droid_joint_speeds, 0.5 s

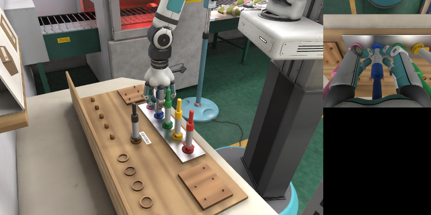R joints -14 44 115 0 20 -45, 502 115 89, 1 0 -100, 51 86 1, 30, tips 0 -23 146, 22 -7 147, 13 19 147, -13 19 146, -22 -7 146. Torso joints 789. Base. Camera 554 879 588, -7 -82 -56, -100 8 1

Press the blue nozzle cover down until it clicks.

[0.00, -0.48, 0.16, 0.00, 0.31, 0.00, 0.63, 0.000, -0.030, 0.000, 0.028, -0.010, 0.000, 0.019, 0.024, 0.000, -0.018, 0.024, 0.000, -0.028, -0.009, -0.001, 0.001, 0.000, 0.000, 0.000]
